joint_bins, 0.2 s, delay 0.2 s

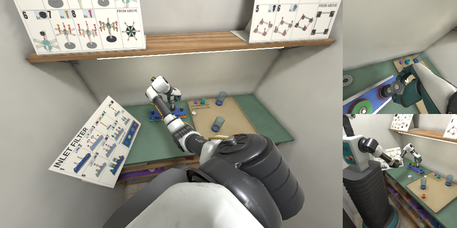R joints 32 12 74 -27 -100 75, 512 -427 155, 0 0 -100, 4 -100 0, 34, tips 15 20 125, 24 69 125, 7 69 125, -10 41 61, -21 40 55. Torso joints 442. Base. Head -38 50. Camera 53 -52 720, 50 -39 -77, -62 -79 0

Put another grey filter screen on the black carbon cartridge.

126 127 121 128 136 133 50 128 128 128 128 128 128 128 128 128 128 128 128 128 128 128 128 128 128 128 128 128
